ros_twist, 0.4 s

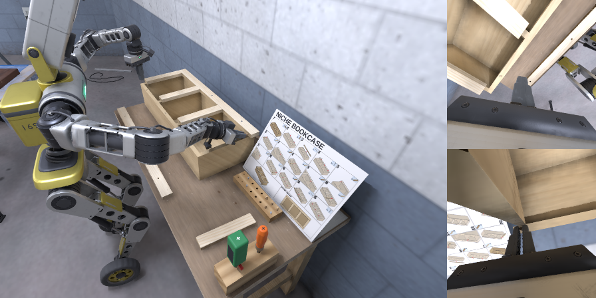R 656 -200 157, 85 15 -50, -17 99 0, 6. L 330 299 253, -1 0 -100, -82 -57 1, 0. Base. Camera 267 -936 810, 29 69 -66, 93 -38 1

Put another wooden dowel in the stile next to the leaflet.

right_twist: {linear: {x: 0.012, y: 0.002, z: 0.000}, angular: {x: 0.00, y: 0.00, z: 0.00}}
right_gripper: {position: 0.000}
left_twist: {linear: {x: 0.000, y: 0.000, z: 0.000}, angular: {x: 0.00, y: 0.00, z: 0.00}}
left_gripper: {position: 0.000}
cmd_vel: {linear: {x: 0.000, y: 0.000}, angular: {z: 0.000}}
